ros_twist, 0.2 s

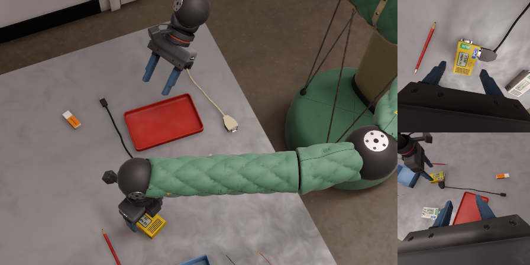R 871 -4 1058, 64 23 -73, 34 -94 0, 54. L 1040 236 919, 0 0 -100, -94 -33 0, 80. Camera 1178 743 2213, -25 -43 -87, -86 50 0

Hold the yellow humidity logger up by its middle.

right_twist: {linear: {x: 0.002, y: 0.000, z: -0.002}, angular: {x: 0.00, y: 0.00, z: 0.00}}
right_gripper: {position: 0.054}
left_twist: {linear: {x: -0.005, y: -0.006, z: -0.129}, angular: {x: 0.00, y: 0.00, z: -0.02}}
left_gripper: {position: 0.080}
